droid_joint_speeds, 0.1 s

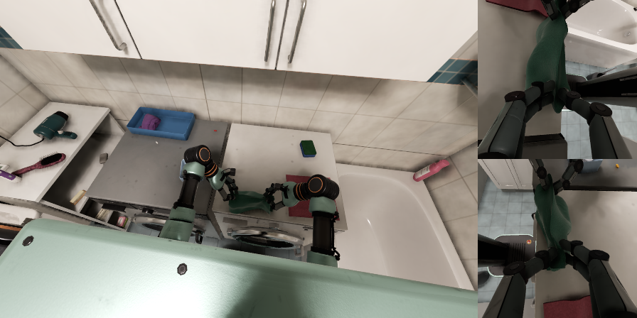R joints -9 -7 110 29 -95 1, 385 -72 962, 8 58 -81, 99 0 10, 2, tips 0 -8 143, 12 10 147, -12 12 145. L joints 2 -7 96 28 -110 13, 378 73 952, -21 -54 -81, -97 -1 26, 3, tips 0 9 144, 12 -10 146, -12 -12 145. Torso joints 894. Base. Head 9 57. Camera 121 10 1642, 53 8 -84, 15 -99 0

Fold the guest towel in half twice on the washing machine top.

[0.31, 0.10, -0.36, 0.24, -0.48, 0.55, 1.00, 0.000, 0.000, 0.000, 0.000, 0.000, 0.000, 0.000, 0.000, 0.000, 0.03, 0.08, -0.12, 0.23, -0.06, 0.10, 1.00, 0.000, 0.000, 0.000, 0.000, 0.000, 0.000, 0.000, 0.000, 0.000, 0.000, 0.000, 0.000, 0.00, 0.00, 0.00]
